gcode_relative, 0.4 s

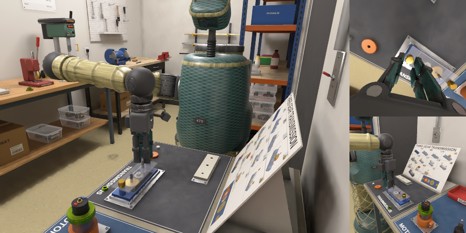R 616 -68 69, 1 0 -100, 97 25 1, 25. Camera 1208 270 429, -88 -35 -32, -37 93 1

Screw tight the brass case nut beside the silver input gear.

G91 G1 X2.0 Y0.4 Z0.5 A0.0 B-0.1 C7.5 S25.4
